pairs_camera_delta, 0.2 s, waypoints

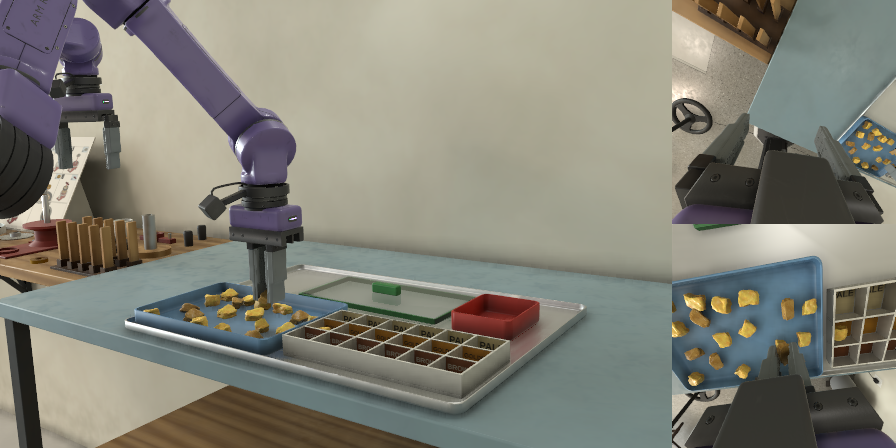R -94 95 998, 3 98 17, 82 8 -57, 16. L -452 -113 1298, 3 98 17, 94 2 -33, 94. Base. Camera 327, -3 -98 -17

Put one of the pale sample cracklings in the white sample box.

R: position x=+106 y=+11 z=-18 rotation rx=-0.2 ry=+2.0 rz=+0.0 grip=-2 | L: position x=+1 y=+0 z=+0 rotation rx=+0.0 ry=+0.0 rz=+0.1
